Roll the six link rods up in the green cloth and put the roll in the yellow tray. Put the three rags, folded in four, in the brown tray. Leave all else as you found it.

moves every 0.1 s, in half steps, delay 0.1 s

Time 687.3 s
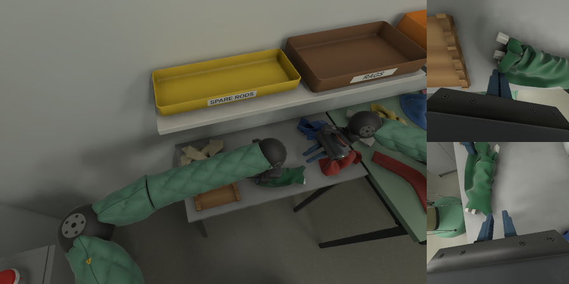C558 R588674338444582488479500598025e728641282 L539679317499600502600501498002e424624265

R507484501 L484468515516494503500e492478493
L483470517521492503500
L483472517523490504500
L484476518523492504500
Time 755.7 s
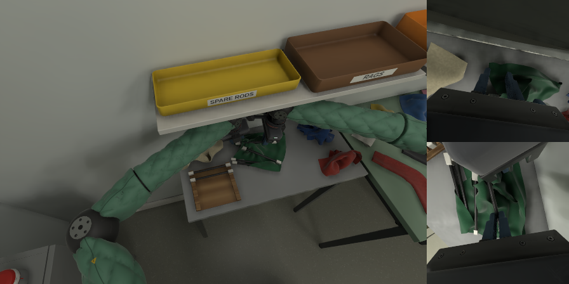C558 R550677358494600499496501600007e673628318 L524685365520596517595476521034e424634265

hold
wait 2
L501498498500500500495
hold
hold
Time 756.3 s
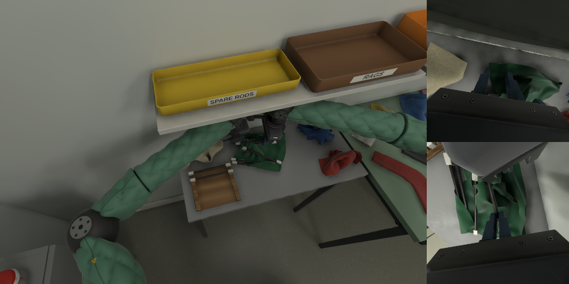C558 R550677358494600499496501600007e673628318 L524685365520596517595476521034e424634266

hold
L500498497501500498492
hold
L501498498500500500493
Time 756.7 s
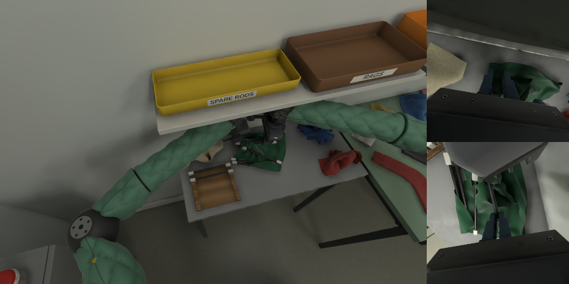C558 R550677358494600499496501600007e673628318 L524685365521596517595476521021e424634265

L503500500e512498510
L503500500500500500494e512500510
L503500500e511506509
L504500498500500500495e511512509
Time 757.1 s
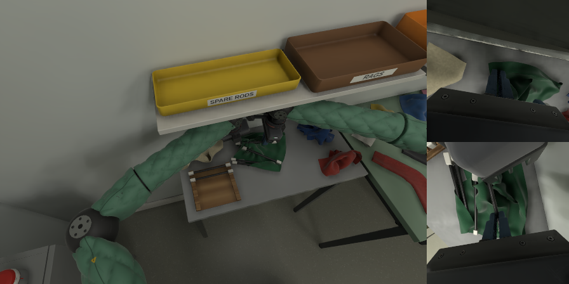C558 R550677358494600499496501600007e673628318 L524685365521596517595476521005e424633266

Re489500504 L504500498
L503500500
hold
L503500497
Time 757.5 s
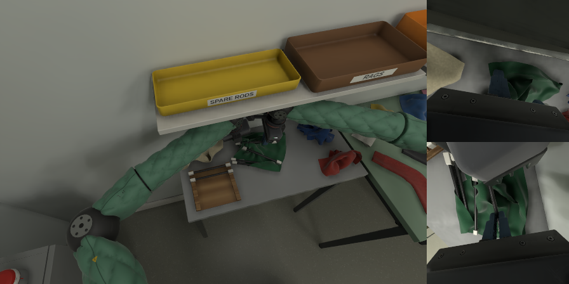C558 R550677358494600499496501600007e673627318 L525686366521596517595476521000e425633266

hold
hold
L501500498
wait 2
L501502498
hold
L501504498
L501506498
